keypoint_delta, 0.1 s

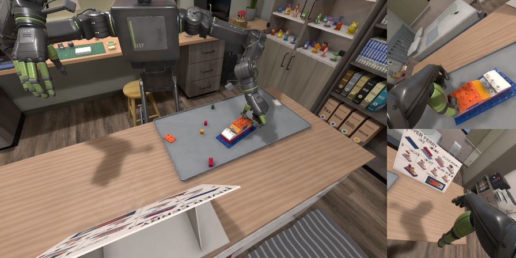R -396 275 463, 0 100 0, 17 0 -99, 96, tips 15 -12 123, 21 106 124, 4 106 125, -13 107 122, -28 104 102. L 256 522 557, -1 100 0, -61 0 79, 30, tips 16 -15 107, 16 -78 107, 6 -44 74, -10 -40 66, -21 -39 60. Base. Camera 1390, 1 71 70, 100 -1 0

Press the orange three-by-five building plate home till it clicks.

R500499501 L499511502498501503503501496t500500500i500500500m500500500r500500500l500500500 B500500500
